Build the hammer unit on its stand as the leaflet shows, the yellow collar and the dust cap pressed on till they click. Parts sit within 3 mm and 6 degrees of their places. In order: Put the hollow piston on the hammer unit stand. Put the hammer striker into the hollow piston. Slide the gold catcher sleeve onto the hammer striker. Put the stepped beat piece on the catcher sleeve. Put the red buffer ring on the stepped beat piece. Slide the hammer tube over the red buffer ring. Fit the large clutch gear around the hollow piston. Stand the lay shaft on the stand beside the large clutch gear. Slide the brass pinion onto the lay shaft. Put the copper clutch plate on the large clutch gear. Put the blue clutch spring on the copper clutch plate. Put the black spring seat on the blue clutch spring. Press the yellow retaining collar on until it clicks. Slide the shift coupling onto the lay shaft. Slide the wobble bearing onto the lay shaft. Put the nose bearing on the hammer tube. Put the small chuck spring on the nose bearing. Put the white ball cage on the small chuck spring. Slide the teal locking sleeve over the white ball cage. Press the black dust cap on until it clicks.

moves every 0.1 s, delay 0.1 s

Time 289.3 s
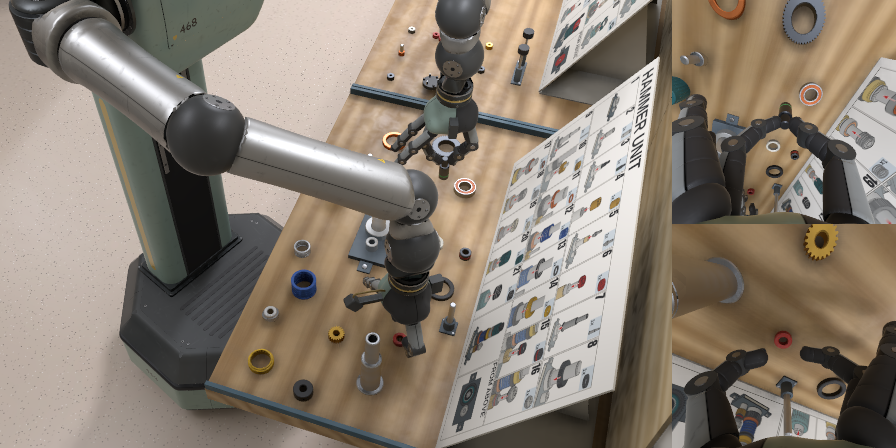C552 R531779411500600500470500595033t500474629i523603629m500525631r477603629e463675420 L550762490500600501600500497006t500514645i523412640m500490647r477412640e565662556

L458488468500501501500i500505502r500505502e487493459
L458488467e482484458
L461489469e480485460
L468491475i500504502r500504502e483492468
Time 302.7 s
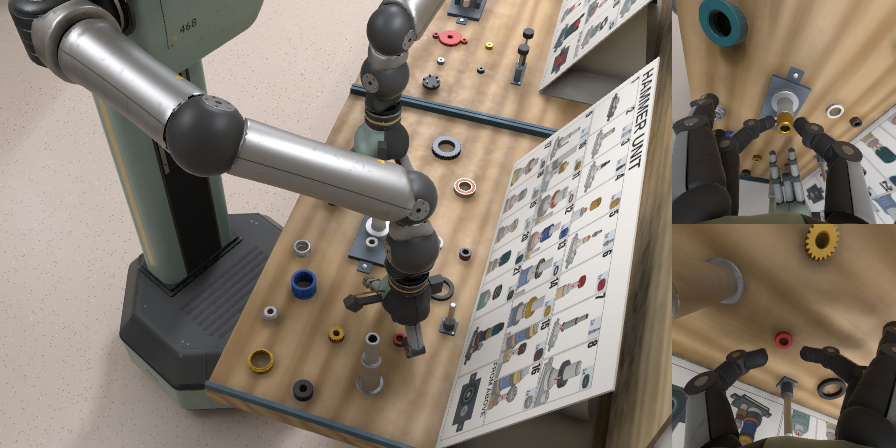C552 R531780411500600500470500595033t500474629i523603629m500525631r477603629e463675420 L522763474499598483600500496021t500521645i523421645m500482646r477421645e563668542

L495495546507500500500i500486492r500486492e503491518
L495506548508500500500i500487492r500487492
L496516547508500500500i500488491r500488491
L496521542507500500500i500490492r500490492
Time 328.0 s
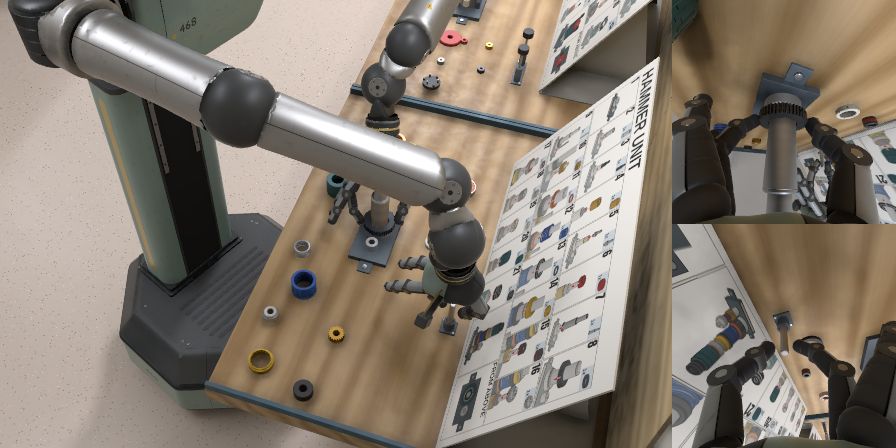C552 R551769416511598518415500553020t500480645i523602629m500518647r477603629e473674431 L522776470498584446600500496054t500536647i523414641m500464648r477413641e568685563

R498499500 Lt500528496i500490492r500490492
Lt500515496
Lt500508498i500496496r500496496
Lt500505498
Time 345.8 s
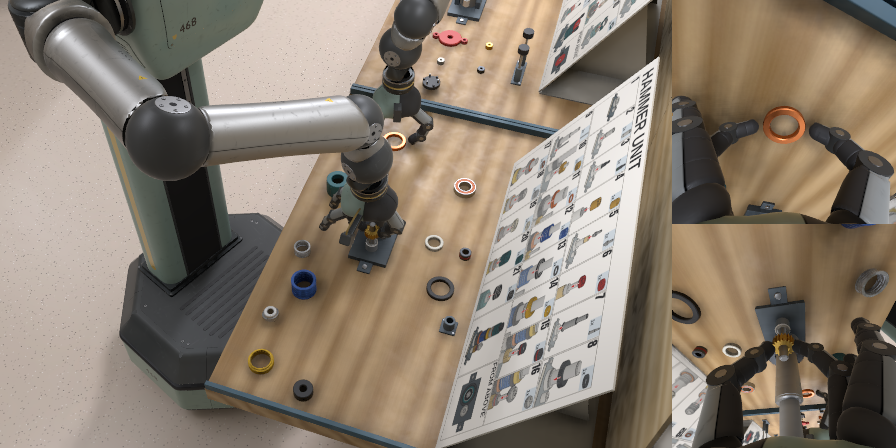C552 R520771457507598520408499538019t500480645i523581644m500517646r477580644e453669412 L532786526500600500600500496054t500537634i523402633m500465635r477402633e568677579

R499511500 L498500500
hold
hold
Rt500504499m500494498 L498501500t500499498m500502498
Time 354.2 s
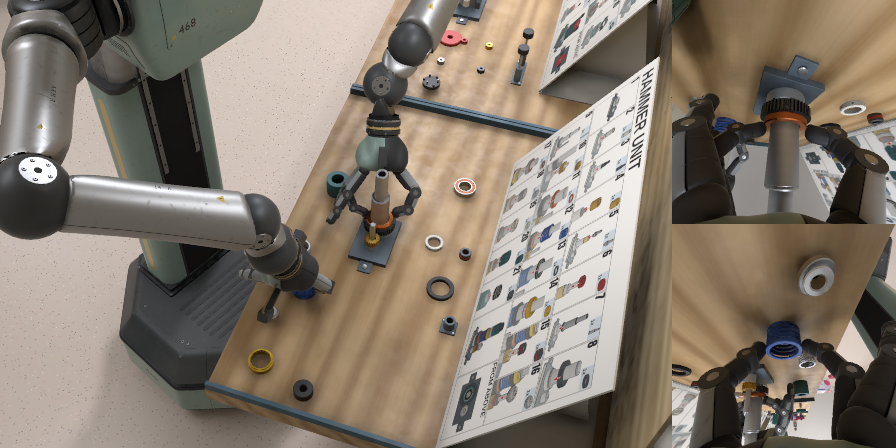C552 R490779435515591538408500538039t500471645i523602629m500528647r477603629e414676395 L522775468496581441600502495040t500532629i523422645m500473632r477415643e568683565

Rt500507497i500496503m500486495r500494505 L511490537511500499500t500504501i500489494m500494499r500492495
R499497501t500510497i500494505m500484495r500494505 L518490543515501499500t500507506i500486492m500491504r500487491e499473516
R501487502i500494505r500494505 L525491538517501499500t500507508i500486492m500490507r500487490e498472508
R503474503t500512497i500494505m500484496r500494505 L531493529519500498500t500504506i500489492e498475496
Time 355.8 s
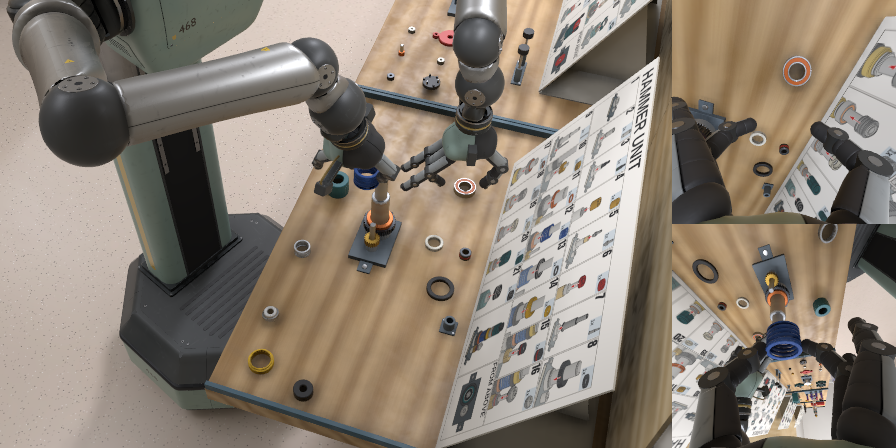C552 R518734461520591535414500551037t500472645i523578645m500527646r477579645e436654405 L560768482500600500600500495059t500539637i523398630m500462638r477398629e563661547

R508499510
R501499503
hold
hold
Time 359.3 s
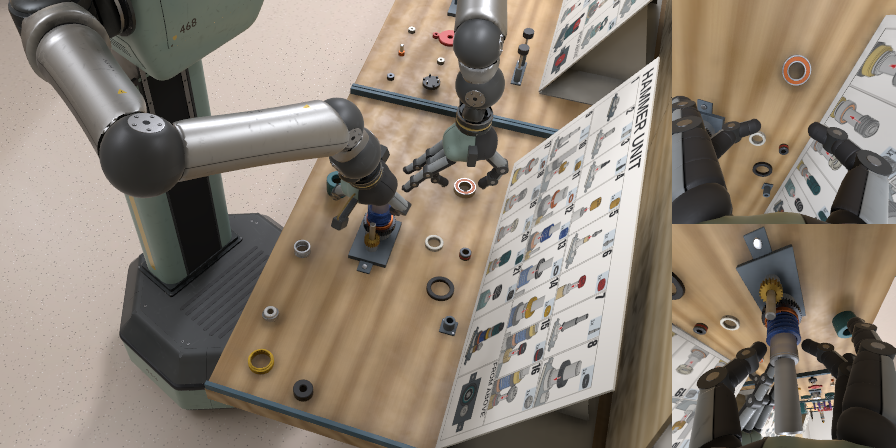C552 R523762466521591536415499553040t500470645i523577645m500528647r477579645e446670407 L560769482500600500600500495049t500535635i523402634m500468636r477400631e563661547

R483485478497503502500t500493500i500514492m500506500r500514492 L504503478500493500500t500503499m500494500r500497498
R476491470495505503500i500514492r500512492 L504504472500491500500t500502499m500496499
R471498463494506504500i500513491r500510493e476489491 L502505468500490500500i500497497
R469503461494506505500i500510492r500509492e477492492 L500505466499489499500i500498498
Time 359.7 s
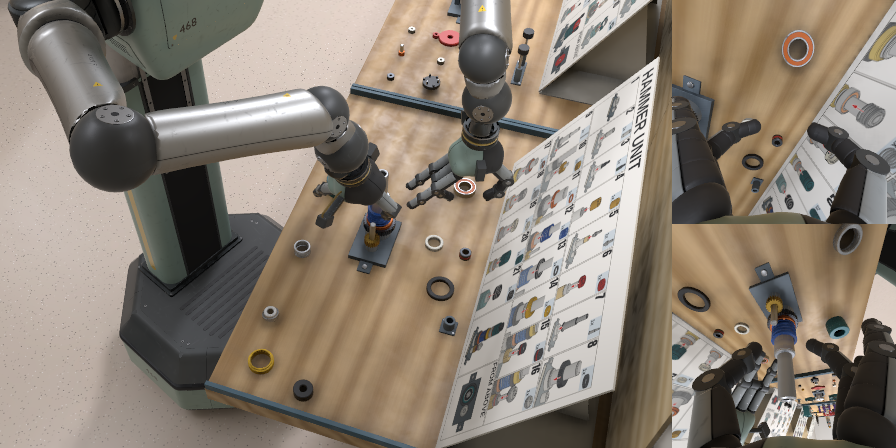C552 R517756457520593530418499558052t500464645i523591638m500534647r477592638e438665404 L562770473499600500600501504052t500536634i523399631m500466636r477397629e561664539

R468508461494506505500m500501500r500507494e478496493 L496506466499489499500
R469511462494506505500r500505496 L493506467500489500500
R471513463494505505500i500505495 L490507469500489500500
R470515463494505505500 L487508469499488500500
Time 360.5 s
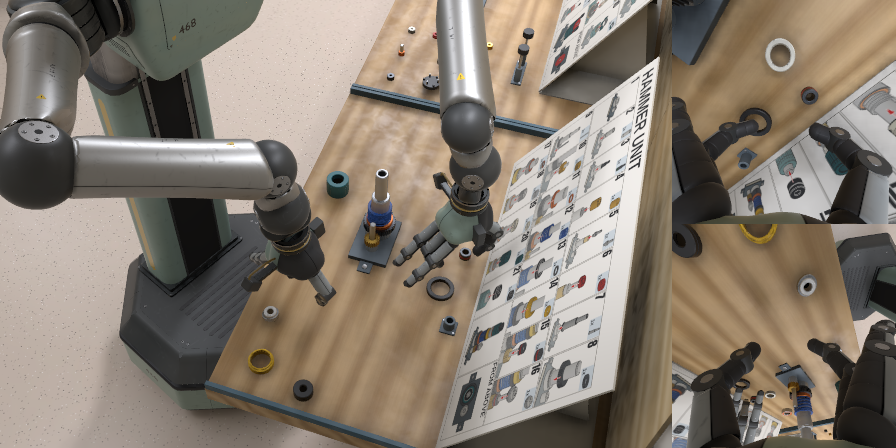C552 R491766422510599511430499571054t500463645i523598633m500535647r477603629e418665397 L554777445500600501593500537054t500537634i523397629m500465635r477397629e547675512

R473516464494506505500 L486507487499494500500
R474516466495505506500 L490505493499497500500
R479512473496504505500 L495502497500498500500
R485508482497503503500
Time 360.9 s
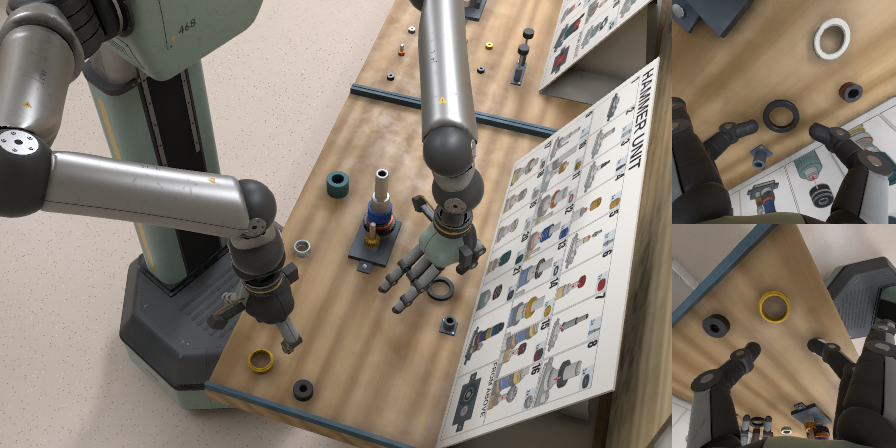C552 R478774405503600503436500577054t500463645i523598633m500535647r477603629e412666396 L548781438500600500589500546054t500537634i523397629m500465635r477397629e542680506

R492504492 L500499502
hold
hold
hold
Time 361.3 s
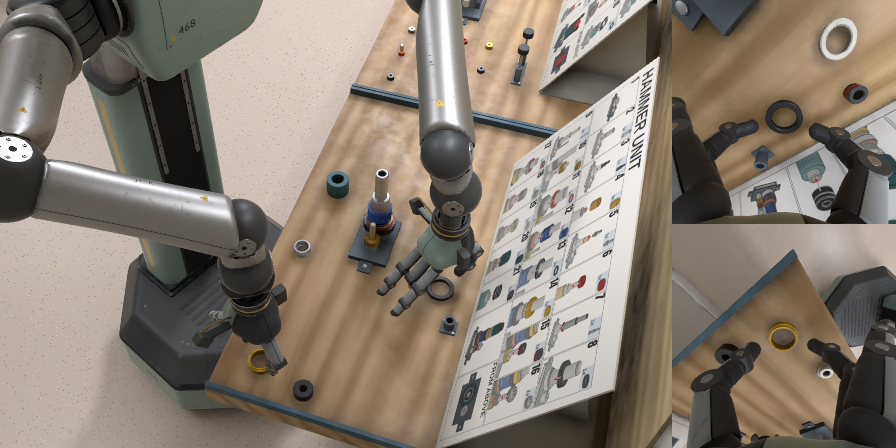C552 R474777400500600500439500579054t500463645i523598633m500535647r477603629e410668396 L548781437500600500588500547054t500537634i523397629m500465635r477397629e541680506

hold
R500499501
R501498501
L500499502
hold
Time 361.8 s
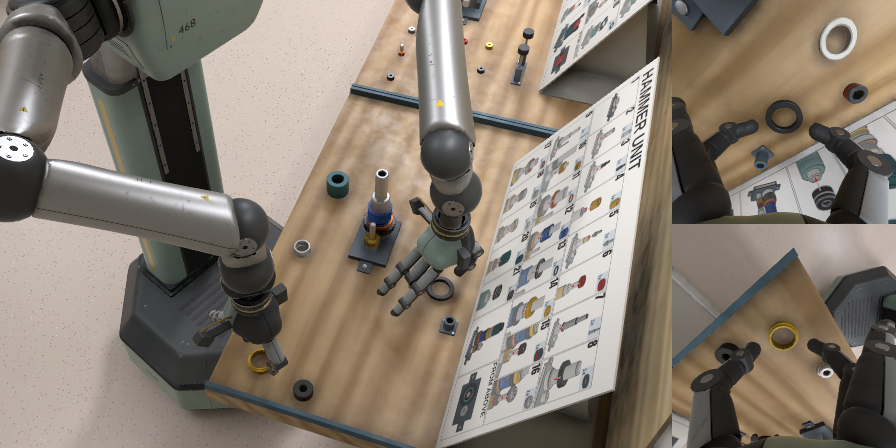C552 R474777400500600500438500579054t500463645i523598633m500535647r477603629e410668396 L548781437500600500588500547054t500537634i523397629m500465635r477397629e541680506

R500499502
L500499502
hold
L500501502
L499506501
L499509501
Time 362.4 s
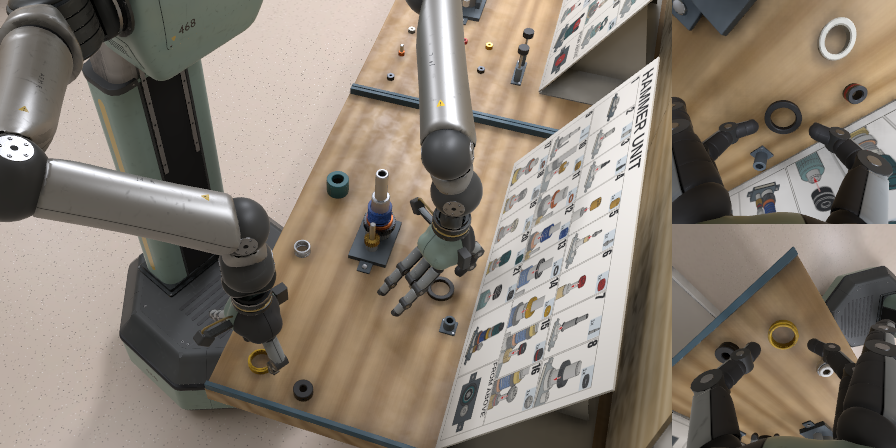C552 R474777400500600500438500579054t500463645i523598633m500535647r477603629e410668396 L548782437500600500588500547054t500537634i523397629m500465635r477397629e541680506

L499509501
L500507501
L500505502
L500502502
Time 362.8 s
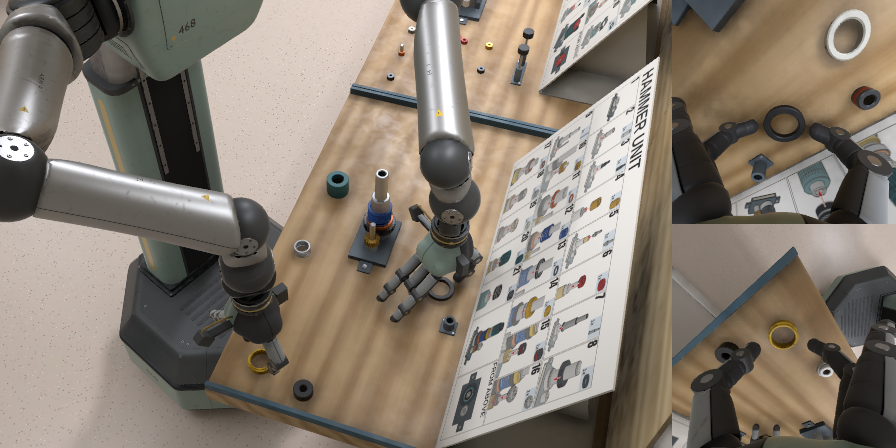C552 R474777400500600500438500579054t500463645i523598633m500535647r477603629e410668396 L548786437500600500588500547054t500537634i523397629m500465635r477397629e540683505

hold
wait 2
L499500501t500496495m500504495
L499501502t500493495m500507495
Lt500490496m500509497
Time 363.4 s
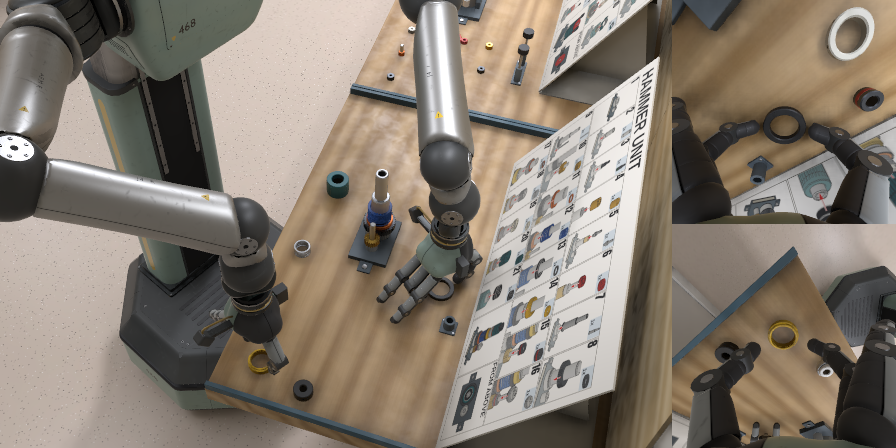C552 R474777400500600500438500579054t500463645i523598633m500535647r477603629e410668396 L548787437500600500588500547050t500535632i523397629m500467633r477397629e540684505

Lt500491498m500510499
L500499501t500497501m500505500
Lt500503503i500502502m500506498r500501501
Li500504503r500502502
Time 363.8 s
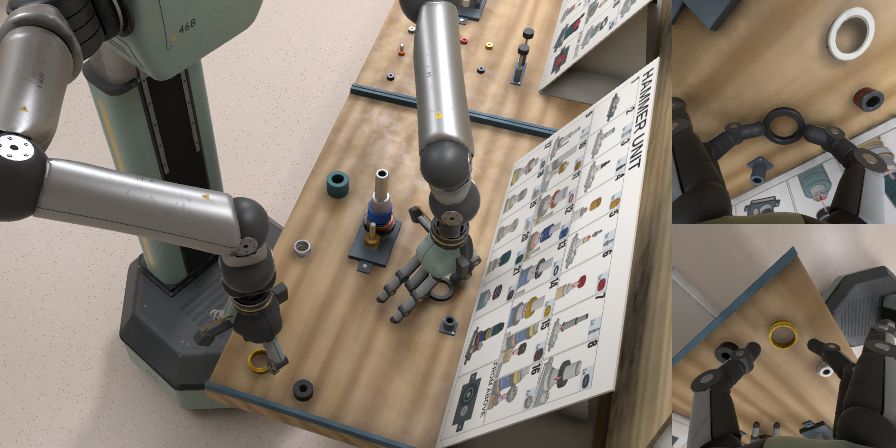C552 R474777400500600500438500579054t500463645i523598633m500535647r477603629e410668396 L548786437500600500588500547040t500530630i523397629m500472631r477397629e540684505

Lt500497497i500505504m500510497r500503502
Lm500508498r500503502
Lt500495497i500503502
Lm500508498r500504503
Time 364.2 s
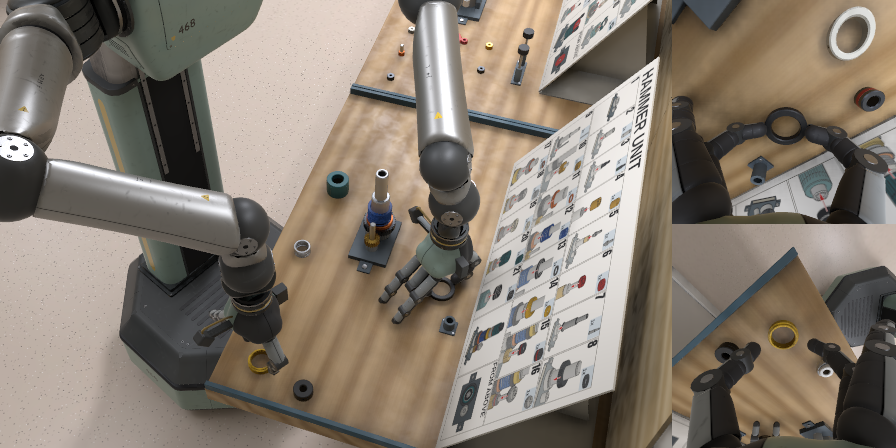C552 R474777400500600500439500579054t500463645i523598633m500535647r477603629e410668396 L548787437500600500588500547040t500532630i523402633m500474631r477401632e540684505

L500499502t500494498i500503502m500509498
hold
L499498502t500493497i500503502m500510496r500504503
L499497502t500492497m500511496
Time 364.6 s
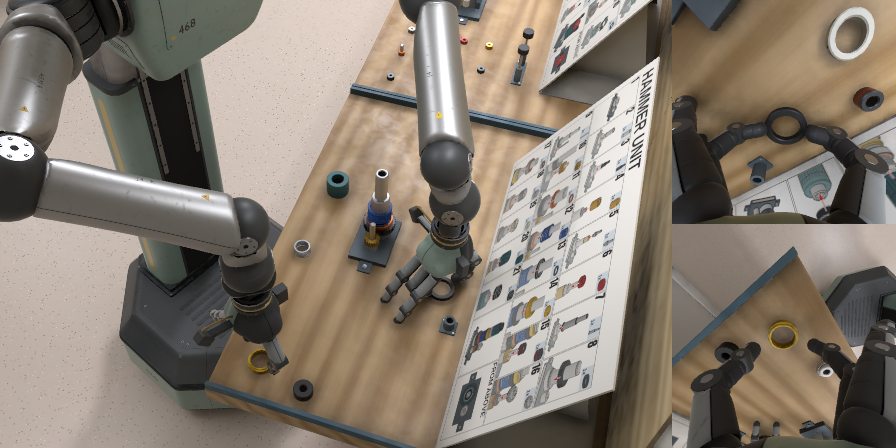C552 R474777400500600500438500579054t500463645i523598633m500535647r477603629e410668396 L548786437500600500588500547040t500532630i523405635m500474631r477404635e540684505

L500494502i500502502m500512495r500504503
L499485502t500491497i500502502m500513495
L498475504i500503502m500514494r500503502e504483502
L494465509500501500500e508474508
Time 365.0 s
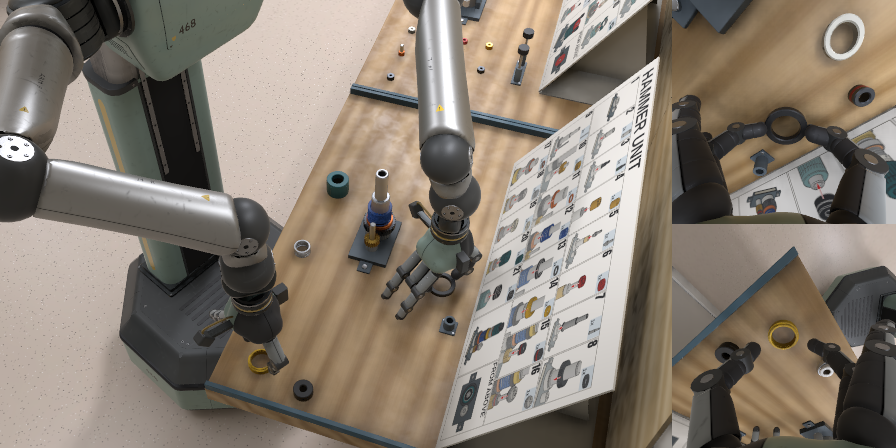C552 R474777400500600500438500579054t500463645i523598633m500535647r477603629e410668396 L547782437500600500588500547040t500532630i523408637m500474631r477408638e541682505

L490457514500503500500t500490496i500503502m500516493r500503502
L486456519500503500500
L483456521500503500500t500488495i500503502m500517492r500503502e511467519
L481458524500504500500e508465519
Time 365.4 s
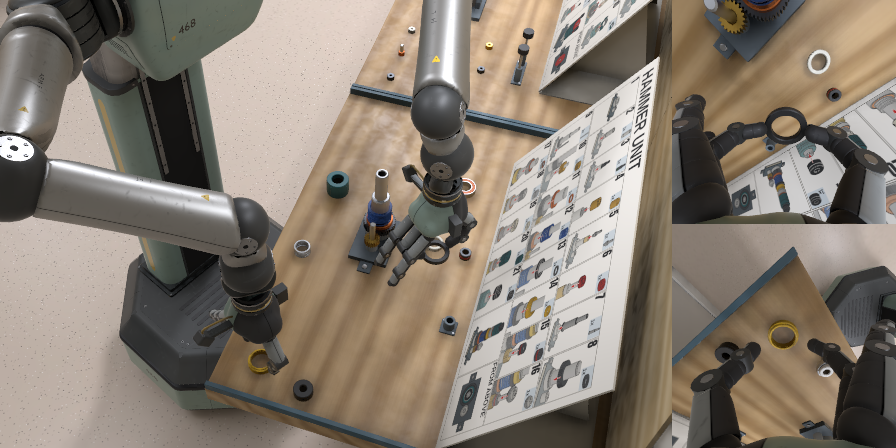C552 R474777400500600500438500579054t500463645i523598633m500535647r477603629e410668396 L543765443501600500590500544039t500532630i523411639m500474631r477411639e546669512

L479460526500504501500i500503502m500519491r500503501e504462519
L477464528501504501500e502464519
L476467530501504501500t500486494i500503502m500520490r500502501e503471520
L474473533501505501500e504478521
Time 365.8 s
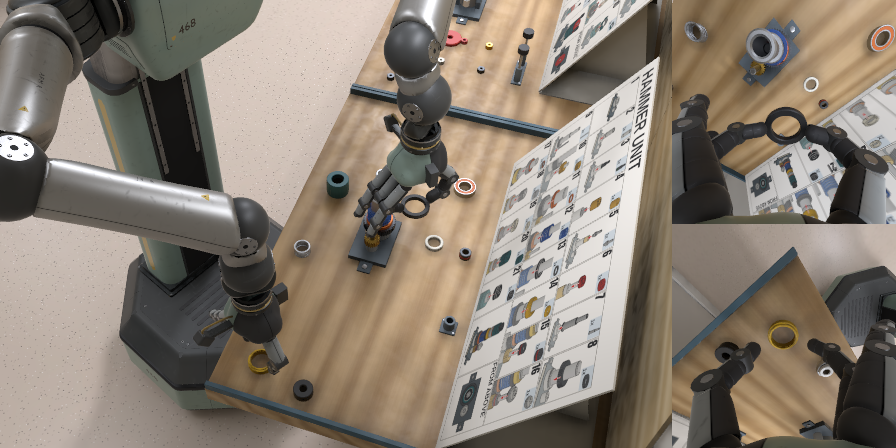C552 R474776400500600500438500579054t500463645i523598633m500535647r477603629e410668396 L533748454501600500593500538039t500532630i523414641m500474631r477415641e549652522

L474479533500505500500t500485494i500503501m500522489r500502502e501476520
L478488528500504500500e499481515
L484496521501503501500t500484493i500502501m500523488r500503502
L491500511501502501500
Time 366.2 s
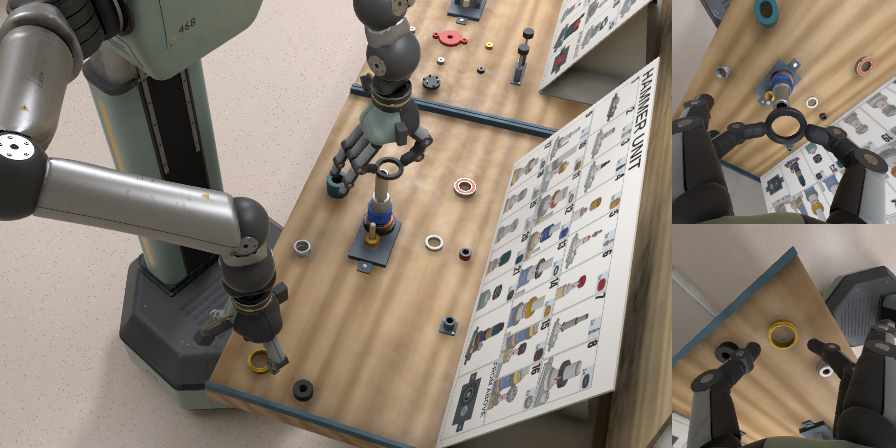C552 R474777400500600500438500579054t500463645i523598633m500535647r477603629e410668396 L524741467501600500595499532039t500532630i523417642m500474631r477416642e550642531

Lt500483492i500503501m500525487
hold
Li500503501m500526486r500502501
R499500501t500501500m500499500 L499501502
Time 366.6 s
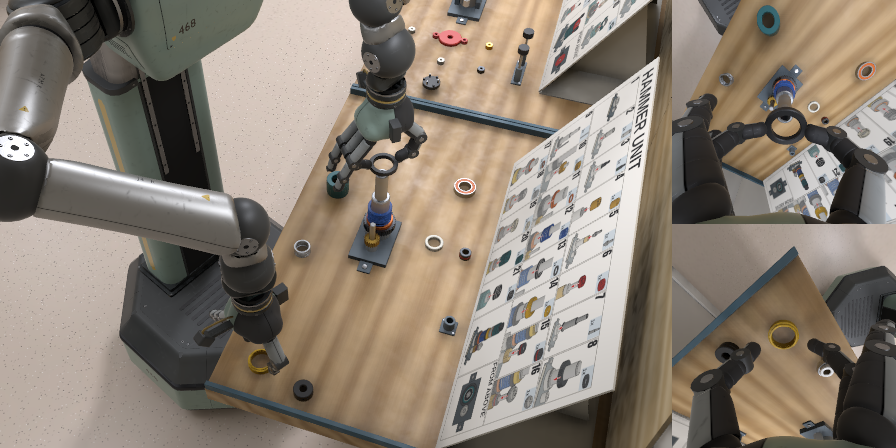C552 R474777400500600500438500579054t500463645i523598633m500535647r477603629e410668396 L522741468500600500595500531039t500532630i523420644m500474631r477418643e551642532

R499503500t500504499i500504496m500495499 L499509503499500501500
R499508499t500501500i500505496m500499500 L500520503499500502500t500482492i500502501r500502501
R500510500 L501531502
R500509500i500503498 L500535501
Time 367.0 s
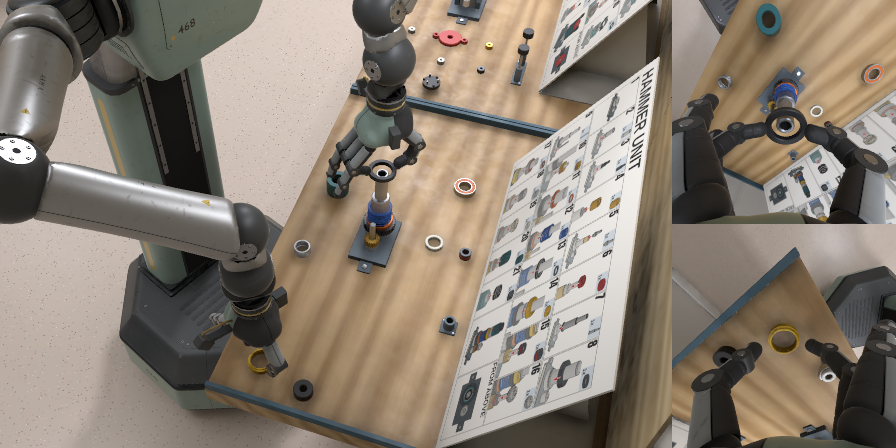C552 R474779400500600500439500579050t500465645i523599633m500533646r477603629e411669395 L522747469498600500595502531039t500532630i523421644m500474631r477420644e552645532

R499506501i500503497e501509499 L499530501
R499503501e500509499 L500521501
Re502505500 L500516501
L500515502
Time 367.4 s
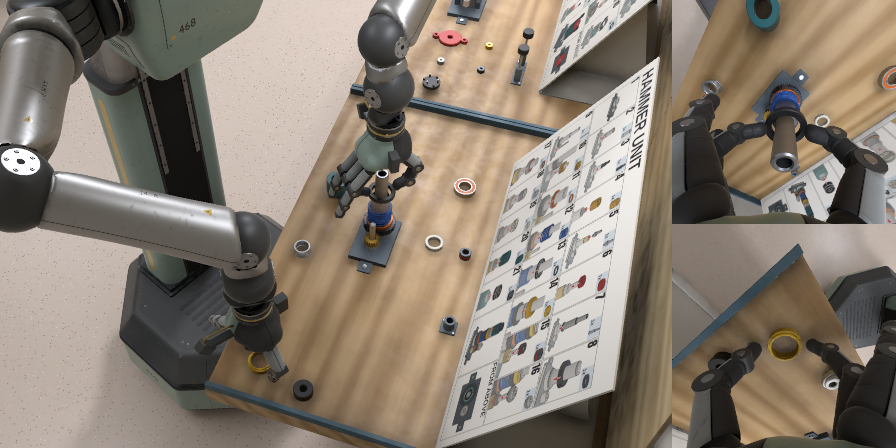C552 R474782400500600500439500579052t500464645i523602630m500534647r477603629e411672395 L522759468498600500595502531039t500532630i523422645m500474631r477420645e554653528

L500515502
L500516502e499509494
L500511502
hold
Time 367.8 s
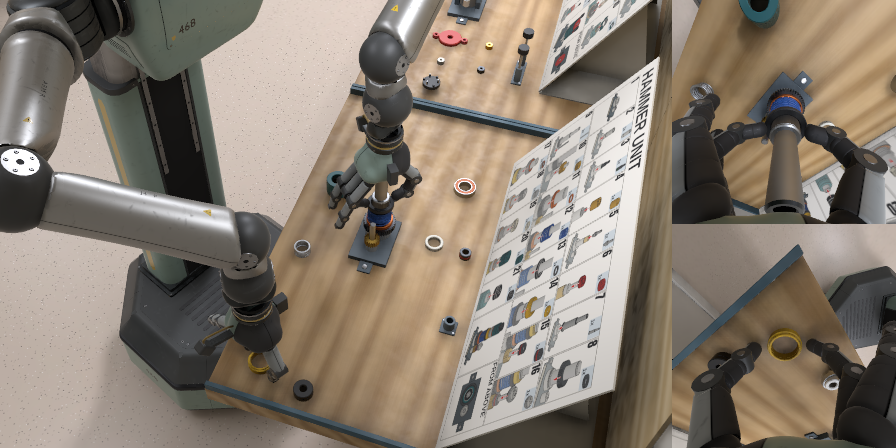C552 R474782399500600500439500579052t500464645i523603629m500534647r477603629e410672395 L522766468498600500595502531039t500531630i523422645m500474631r477420645e554657526

hold
hold
R500500501t500503500m500497500 L500499502t500491496m500514494
Rt500507500m500493500 L500498502t500501500m500501500
R500500502t500510500m500490500 Lt500501501m500499500
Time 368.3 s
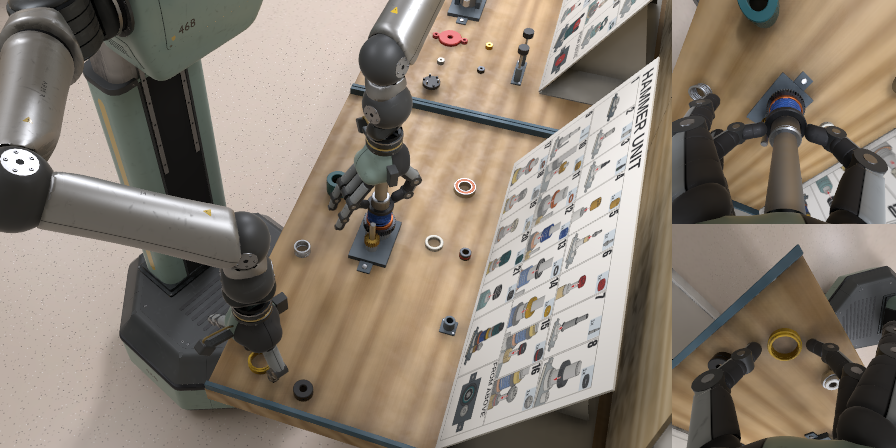C552 R474782399500600500439500579051t500464645i523603629m500533647r477603629e410672395 L522766468498600500595502531039t500531630i523422645m500474631r477420645e554658526

Rt500512500m500489500 L500496502t500501502
Rt500506500m500496500 L500488502t500501502m500498500
Rt500505498i500498502m500491497r500499501 L500481503t500504505i500492496m500495500r500492496
Rt500510496i500494505m500481493r500496504 L500481510500502500500t500509509i500484491m500490505r500486492
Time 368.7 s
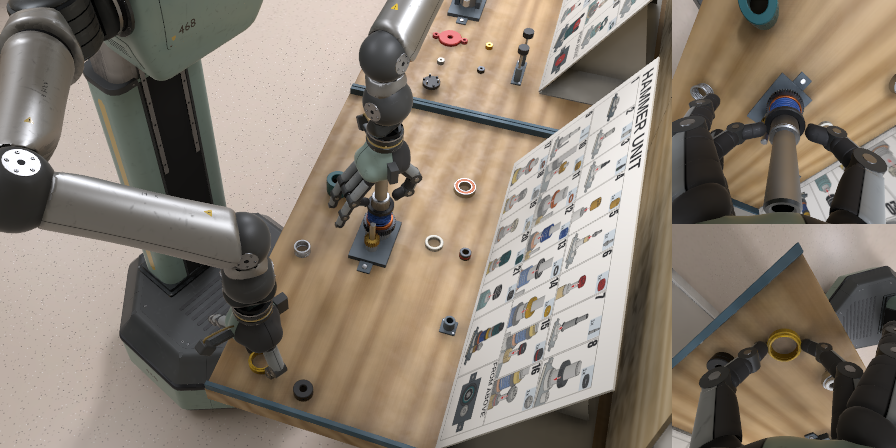C552 R474782400500600500438500579037t500472645i523603629m500527647r477603629e411672395 L522764469498600500595502531041t500532632i523422645m500473631r477420645e554656527

R500498501t500514495m500475490r500492506 L502486520500504500500t500508509m500490507r500483489
R502491504t500515495i500494505m500477492r500493506 L506492535500507500500t500505505i500488492r500487490
R506482509t500517495i500494505m500476492r500494505 L511499546500510500500t500501501i500491494e514494537
R513475518i500493505r500493505 L518506548500512499500t500500498i500493495r500494495
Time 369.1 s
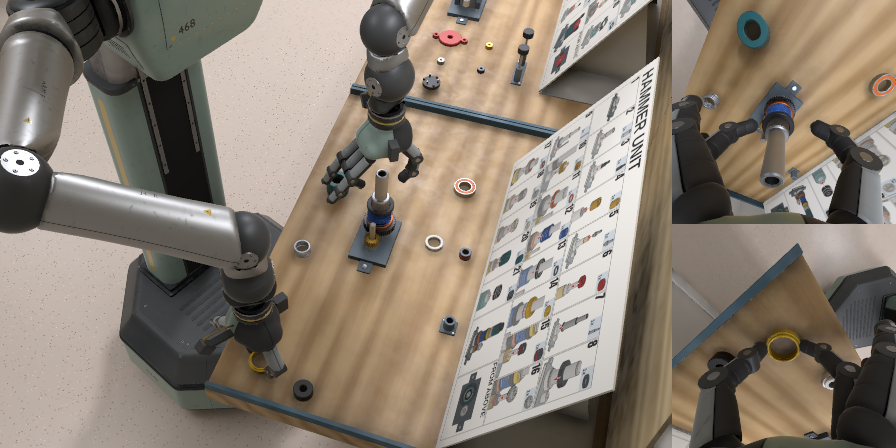C552 R474781400500600500439500579035t500472645i523597634m500525646r477596635e411672395 L523758477498600500597502525060t500541640i523407636m500463638r477404635e557652536

R518471527i500493505r500494504 L524511545500513499500t500498496i500494496
R522469531i500493504 L532517536500514500500t500499496i500496497r500497498
R524469533i500493504r500496503 L539521526500514500500
R525471533i500493504r500495503 L544522514501513499500
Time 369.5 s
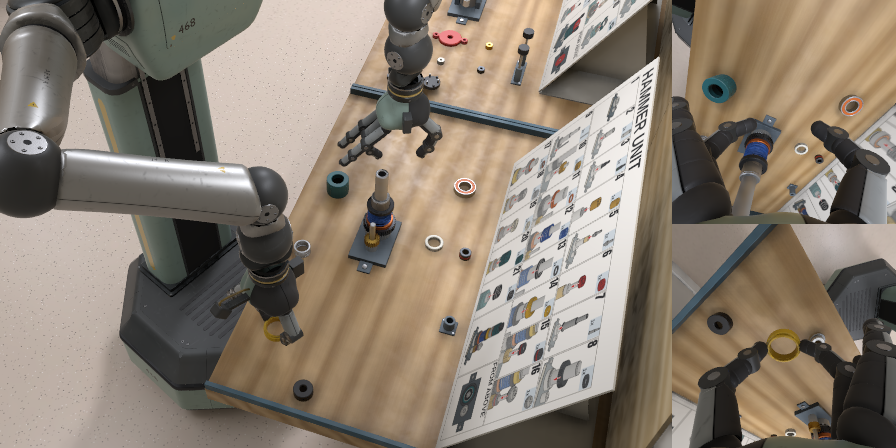C552 R482769410501600500439500579035t500472645i523589639m500525646r477589640e416666397 L534763496499600499600501505060t500540638i523398630m500462638r477398630e563654554

R524472533i500493504r500496502e532482511 L546523504501512499500e506522511
R525473534r500499500e534473516 L545524496500511499500r500499499e505523503
R525474535500500500500r500499500e534474518 L542524492500510499500e504525498
R525475536r500497502 L533519491500508499500e503521493
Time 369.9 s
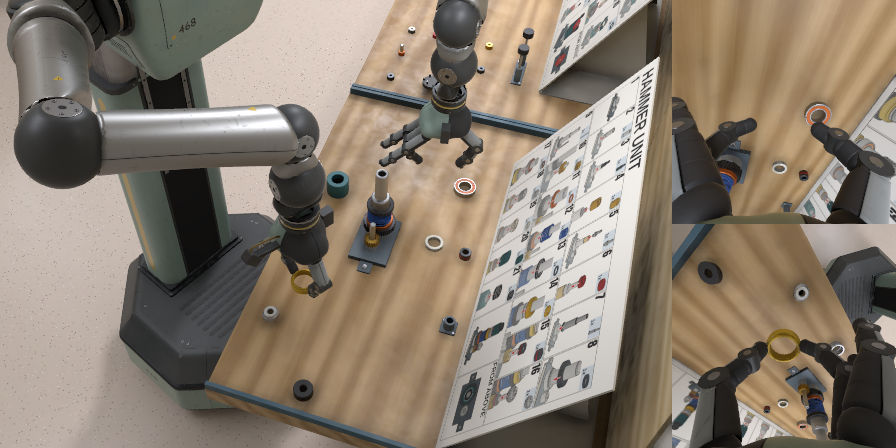C552 R493757425500600500439500579035t500472645i523581644m500525646r477585642e429657401 L553774498499600500599501487059t500539637i523397629m500462638r477398630e566662560

R526476536500500500500r500495502 L522514493500505499500
R526477536e532479525 L511506495
R525478537e532478528
R526479537i500499500r500497501e531486527 L499498500499500499500
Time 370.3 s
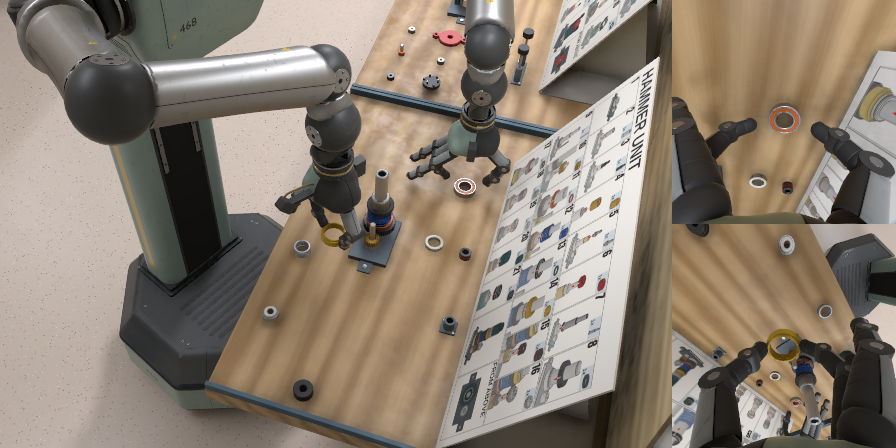C552 R505747440500600500438500579035t500472645i523580644m500525646r477580644e442649411 L564780495499600501598501479060t500540637i523397629m500462638r477399630e567668558

R527482538e531492527
R528486537
R527488537i500498500
R520492529
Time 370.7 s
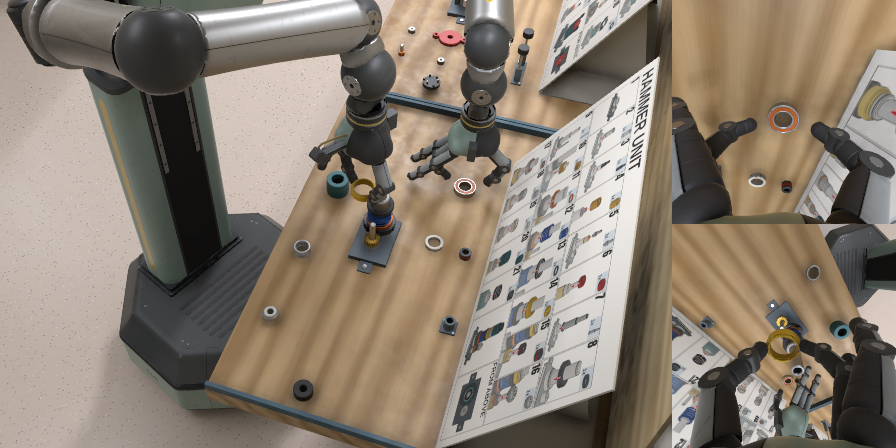C552 R517739457500600500438500579035t500472645i523579645m500525646r477578645e456644423 L565780495500600500598500479060t500540637i523397629m500462638r477399630e567668558

R514495521e516495521 L498499500
R506497511e508494513
hold
hold
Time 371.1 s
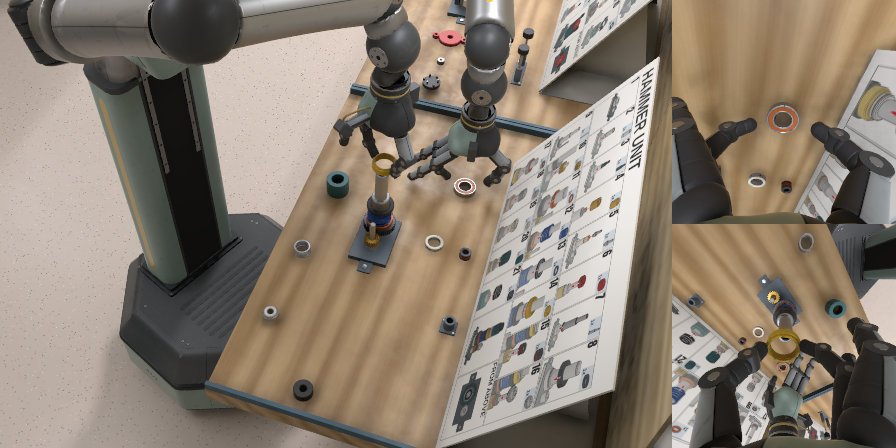C552 R525736467500600500438500579035t500472645i523577645m500525646r477578645e463641432 L565780495500600500598500479060t500540637i523397629m500462638r477399630e567668558

hold
hold
hold
R498499500 L498499500
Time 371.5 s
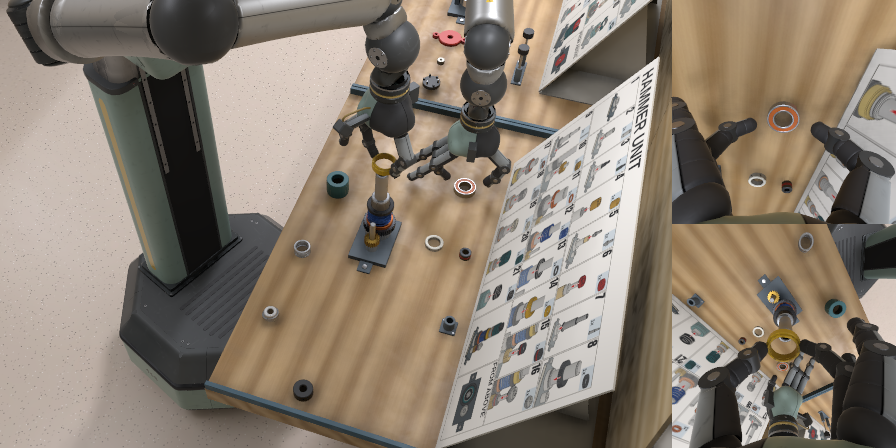C552 R524737467500600500438500579035t500472645i523577645m500525646r477578645e463641431 L564780495500600500598500479060t500540637i523397629m500462638r477399630e567668558

R497499499
hold
hold
hold
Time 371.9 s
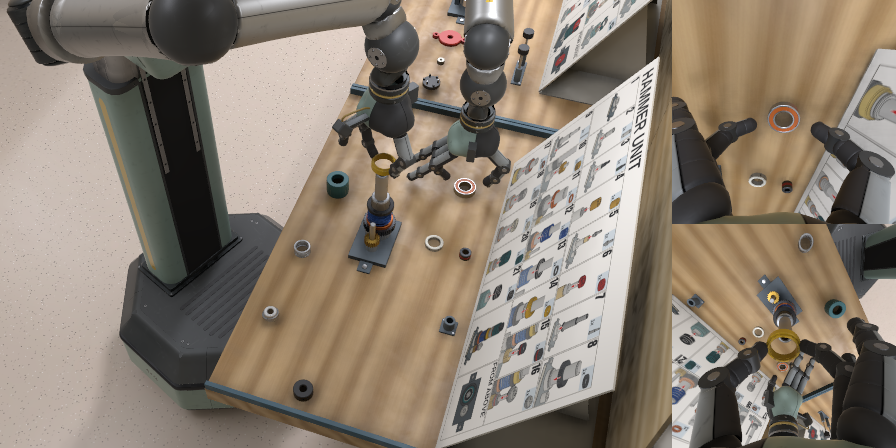C552 R524736467500600500438500579035t500472645i523577645m500525646r477578645e462641431 L564780495500600500598500479060t500540637i523397629m500462638r477399630e567668558

R498508501499500499500
R497517502498500498500
R497525502
R498529501
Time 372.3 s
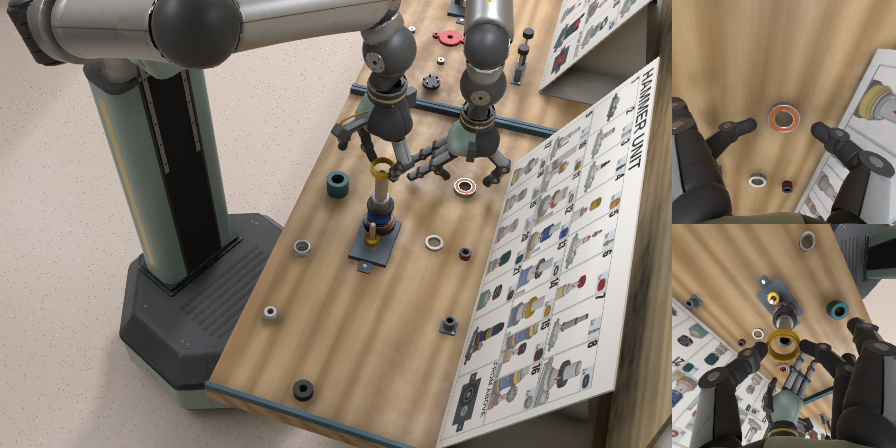C552 R524740467501600499438502579035t500472645i523577645m500525646r477578645e463643431 L564780495500600500598500479060t500540637i523397629m500462638r477399630e567668558

R499525500
R499518500
R498509501 L498498500
hold
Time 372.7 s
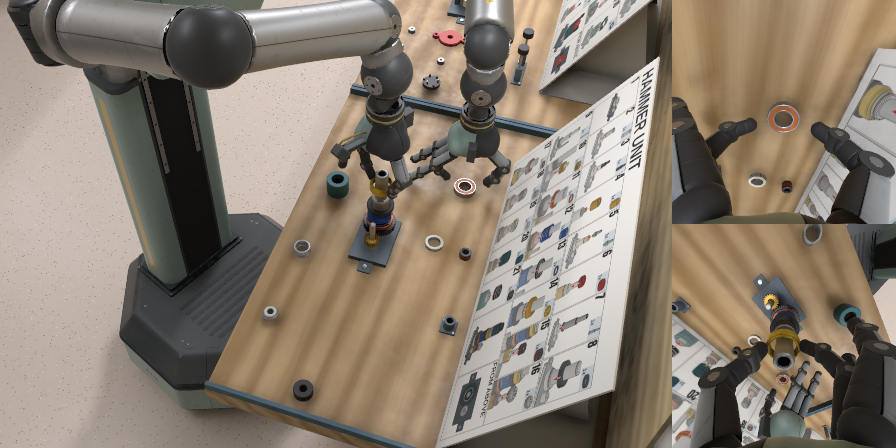C552 R524751467502600498438502579035t500472645i523577645m500525646r477578645e466650430 L564780495500600500598500479060t500540637i523397629m500462638r477399630e567668558

hold
hold
R499505500
R498511500500500499500
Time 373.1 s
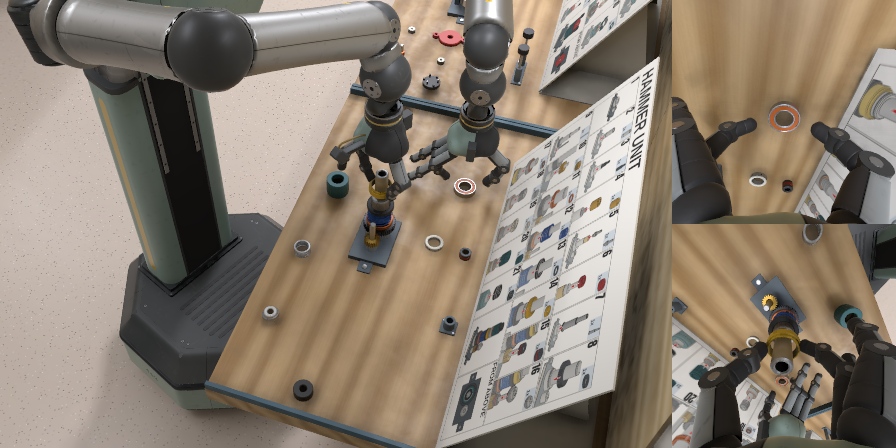C552 R524752467502600498438502579035t500472645i523577645m500525646r477578645e466650430 L564780495500600500598500479060t500540637i523397629m500462638r477399630e567668558

R498511500
R498508500
R498506500
R498506500
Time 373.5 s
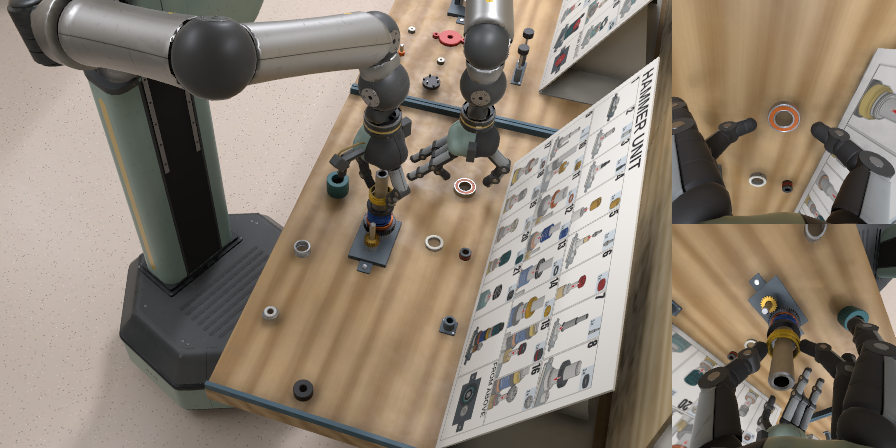C552 R524757467502600498439503579035t500472645i523577645m500525646r477578645e467653429 L564780495500600500598500479060t500540637i523397629m500462638r477399630e567668558

R498507500
R498508500
R498505500
R498503501
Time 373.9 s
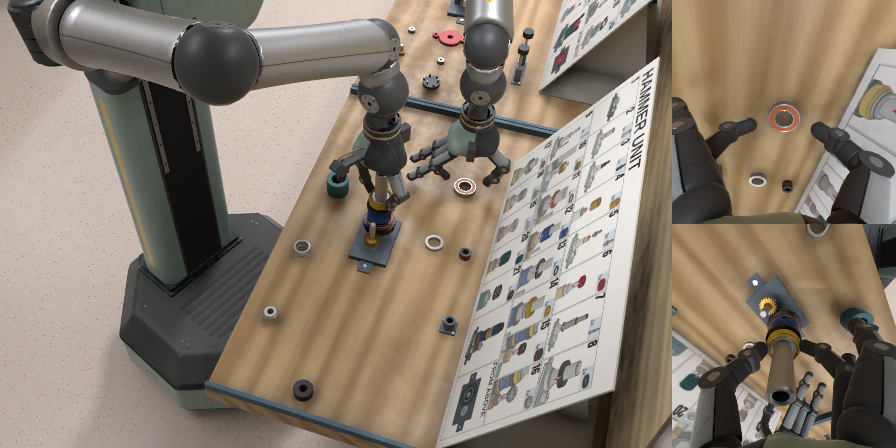C552 R524759467503600498439503579035t500472645i523577645m500525646r477578645e468655429 L564780495500600500598500479060t500540637i523397629m500462638r477399630e567668558

hold
hold
R498494500
R498486500e497490502
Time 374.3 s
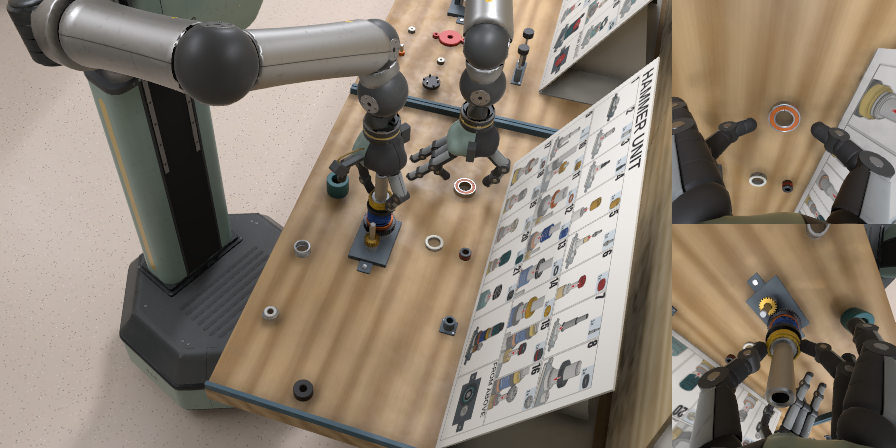C552 R524760467503600498439503579035t500472645i523577645m500525646r477578645e468655429 L564780495500600500598500479060t500540637i523397629m500462638r477399630e567668558

R498482500
R498482500
R499488500
hold
